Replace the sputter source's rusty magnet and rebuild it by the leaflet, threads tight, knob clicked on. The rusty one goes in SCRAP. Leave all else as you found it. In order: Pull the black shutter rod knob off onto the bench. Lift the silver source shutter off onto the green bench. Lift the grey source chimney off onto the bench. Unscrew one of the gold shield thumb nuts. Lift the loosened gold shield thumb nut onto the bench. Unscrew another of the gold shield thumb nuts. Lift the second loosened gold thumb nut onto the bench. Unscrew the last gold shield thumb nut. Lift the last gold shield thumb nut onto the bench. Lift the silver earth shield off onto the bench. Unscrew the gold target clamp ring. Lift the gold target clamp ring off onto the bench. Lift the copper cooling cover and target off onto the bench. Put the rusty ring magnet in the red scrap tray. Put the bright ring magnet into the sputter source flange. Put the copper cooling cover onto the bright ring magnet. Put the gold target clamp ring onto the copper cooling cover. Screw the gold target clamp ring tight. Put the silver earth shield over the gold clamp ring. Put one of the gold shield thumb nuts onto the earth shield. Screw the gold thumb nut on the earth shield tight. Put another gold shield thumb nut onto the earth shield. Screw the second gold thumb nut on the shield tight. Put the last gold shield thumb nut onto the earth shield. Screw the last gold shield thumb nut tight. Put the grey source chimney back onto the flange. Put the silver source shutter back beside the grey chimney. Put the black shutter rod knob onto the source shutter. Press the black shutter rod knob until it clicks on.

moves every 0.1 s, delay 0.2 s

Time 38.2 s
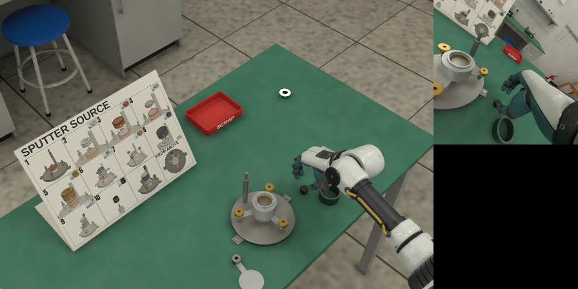C547 R558768471487598512436483575031t515523624i524570625m506570625r490540566l478539560e605723371

R468496499507489506500t500498500i500501500m500501500r500500501l500500501
R475505499505492504500m500501501l500500501
R486513499503496503500i500502501r500500501
R494515498
R499512498
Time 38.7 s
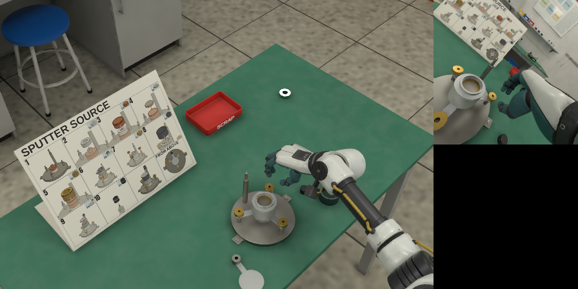C547 R540767471474594520425467558026t515527624i523568625m506568625r490540566l479539560e596726373

R500505498
hold
hold
hold
hold
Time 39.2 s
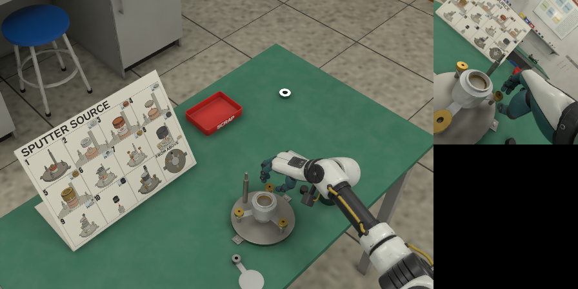C547 R538772471472594521425465556028t515525624i523568626m506568625r490540566l479539560e593727373

hold
hold
R501498499
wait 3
R510501497
R516504495500499499500
R504503490
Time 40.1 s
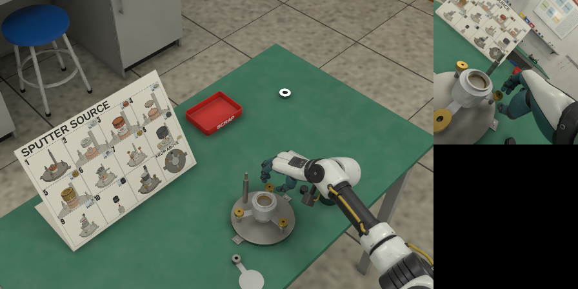C547 R539772471472594520425465556028t515525624i523568626m506568625r490540566l479539560e594727373

R487501483i500496499
R484501477i500494499
R488500477i501492499
R482494491i500492499
R476489506i500496499m501491498
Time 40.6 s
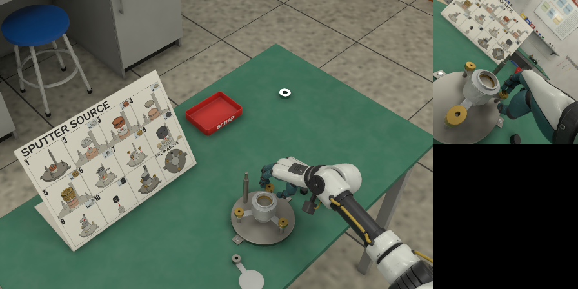C547 R538773467472594521425465556032t515525624i524573626m506572626r490540566l479539560e598729369

R487489514i500501500m500494498
R507494514m500499499
R516497519m500501500
R516498524t495502500i500501500
R520503510t493506500
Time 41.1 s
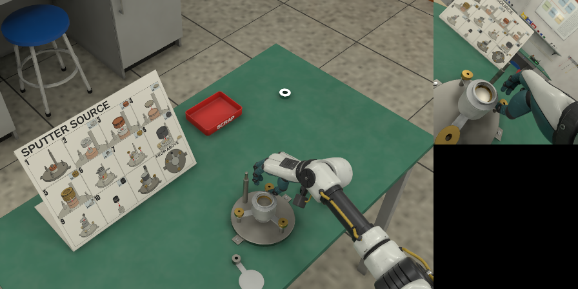C547 R533771469473594520424466556028t520523624i524567625m506567625r490540566l479539560e592729372

R523510489
R508508477t500501500
R488500477
R482498475
R485497475i501492499
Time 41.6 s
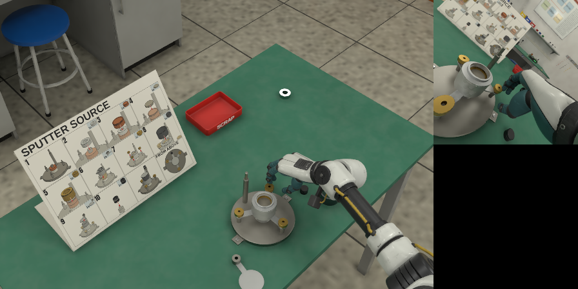C547 R542774470473594521425466556029t514526624i522573626m506568625r490540566l479539560e597726372

R482491491i500492499
R476486507i500497500m500491498
R488487515i500501500m500494499
R507494515m500499500
R516498520i500501500
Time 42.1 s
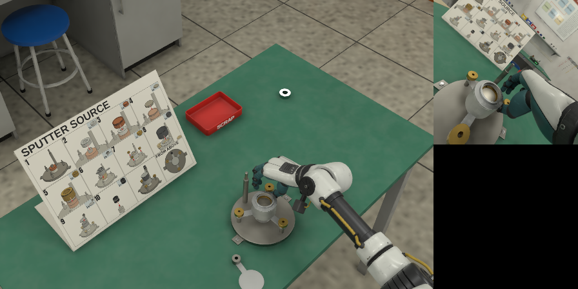C547 R531771467472594520424466556026t515526624i524567625m506568625r490540566l479539560e594730369

R517499524m500501500
R521505510t493505499
R522511489t495505499
R508508477t499501500
R488500477
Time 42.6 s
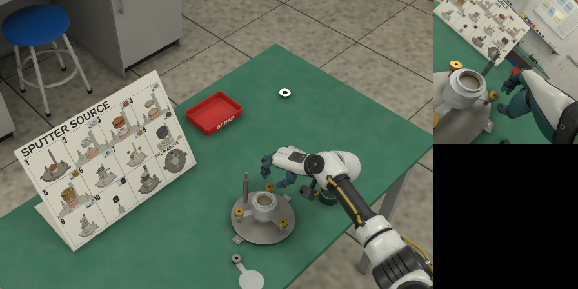C547 R540772474473594520424466556028t516525624i524568625m506568625r490540566l479539560e590725376

R482498475
R486496476i501492499
R483491491i500493499
R477486507i500498499m500491497
R488487515m500494498
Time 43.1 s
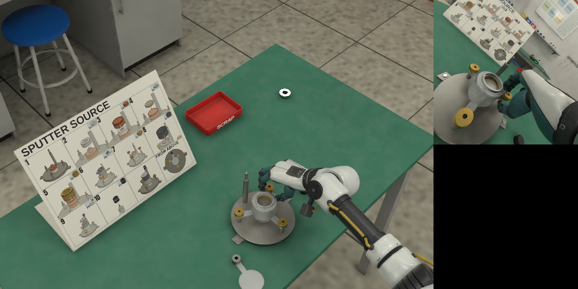C547 R536773464473594520424466556031t515525624i524568626m506575627r490540566l479539560e599730368

R507494515i500502500m500499500
R516498520m500501501
R517499524
R521505510
R522511489t496505499
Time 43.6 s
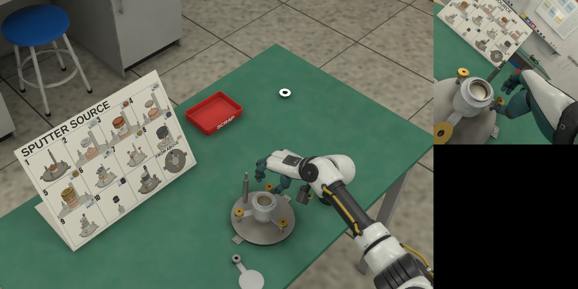C547 R536770472473594520424466556033t521519625i524568625m506568625r490540566l479539560e591727373

R508508477t499501500
R488500477
R482498475t501500500i501497500
R486496476i501491499
R482491491i500492499
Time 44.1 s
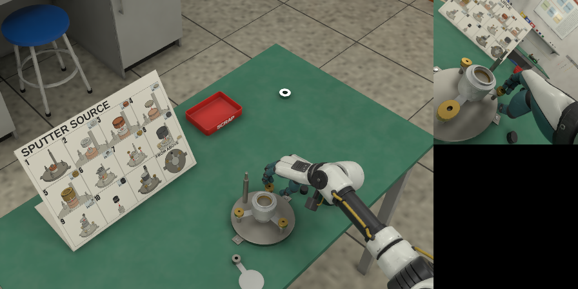C547 R539774468473594520425466556031t514525625i523575626m506569626r490540566l479539560e597728371

R476486508i500497500m501490497
R488487515i500501500
R507495514m500499499
R516498519m500501500
R517499524t494500500
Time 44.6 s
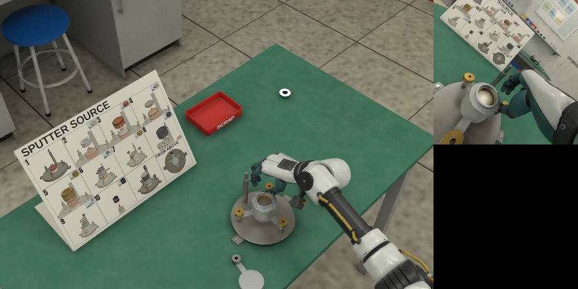C547 R532770468473594520424466556026t518525624i524567625m507567625r490540566l479539560e592730371

R522505511t492504500
R522511490t494506499
R508508478t499502499
R488500477
R482498475t501499500
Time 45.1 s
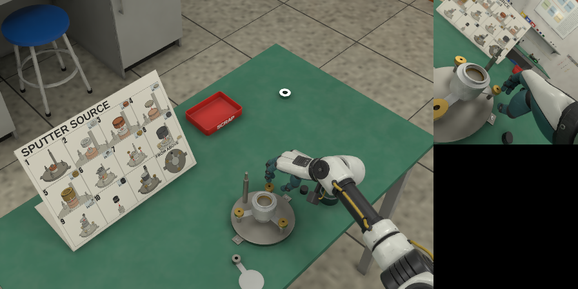C547 R542774472473594520424466556027t514526624i524569625m507568625r490540566l479539560e594725374

R486496475i501492499
R482491491i500492499
R477486508i500498500m500491498
R488487515m500494499
R507494514i500502500m500499500
